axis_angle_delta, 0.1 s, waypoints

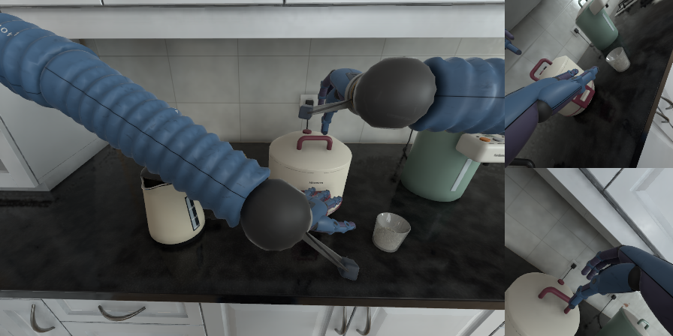R 639 -149 338, 63 4 -78, 78 -5 63, 48, tips 15 10 144, 23 73 142, 6 73 142, -10 73 137. L 457 -105 125, 16 -10 -98, -85 50 -19, 55, tips 77 -101 99, 36 -165 106, 6 -177 112, -25 -167 107. Camera 125 1 514, 85 2 -52, 3 -100 0

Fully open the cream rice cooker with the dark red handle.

right position: 0.2 -0.1 -0.9; rotation: -0.93 0.37 0.07 2.0; gripper: 4.8; thumb: 0.0 -0.1 0.0; index: 0.0 0.0 0.0; middle: 0.0 0.0 0.0; ring: 0.0 0.0 0.0
left position: 0.1 0.0 0.0; gripper: 5.4; thumb: 0.0 -0.1 0.0; index: 0.0 0.0 0.0; middle: 0.0 0.1 0.0; ring: 0.0 0.1 0.0
